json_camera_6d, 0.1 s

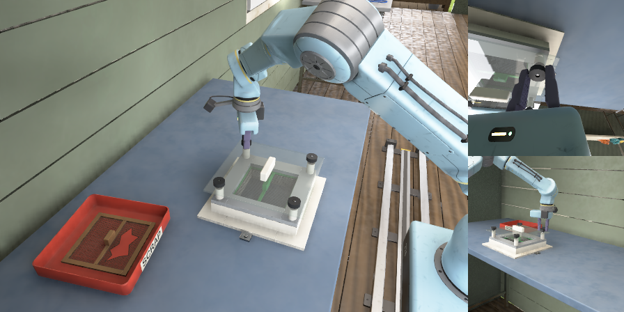R 30 -48 904, 0 82 58, -6 -57 82, 25. Base. Camera 585, 0 -81 -58
{"arm": {"position": [0.030, -0.048, 0.904], "rotation": [-0.998, 0.032, -0.053, -0.061, -0.575, 0.816], "gripper": 0.025}, "base": [0.000, 0.000, 0.000]}

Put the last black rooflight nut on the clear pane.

{"arm": {"position": [0.033, -0.050, 0.906], "rotation": [-0.986, -0.095, 0.136, 0.166, -0.565, 0.808], "gripper": 0.036}, "base": [0.000, 0.000, 0.000]}
